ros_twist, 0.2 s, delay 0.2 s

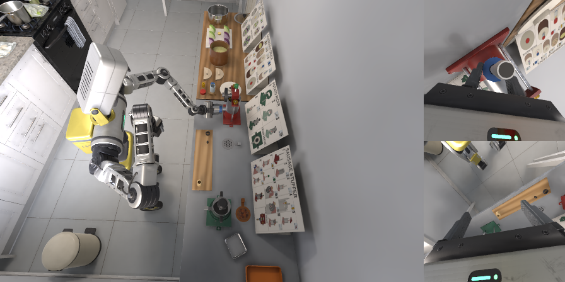R 260 -120 380, 0 0 -100, 50 87 0, 110. L 645 262 69, 92 22 -34, 11 67 73, 47. Base. Camera 436 -575 1161, 9 47 -88, 99 -14 3

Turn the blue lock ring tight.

right_twist: {linear: {x: 0.000, y: 0.000, z: 0.000}, angular: {x: 0.00, y: 0.00, z: 0.00}}
right_gripper: {position: 0.110}
left_twist: {linear: {x: 0.001, y: 0.000, z: 0.000}, angular: {x: 0.32, y: -0.04, z: -0.03}}
left_gripper: {position: 0.058}
cmd_vel: {linear: {x: 0.000, y: 0.000}, angular: {z: 0.00}}
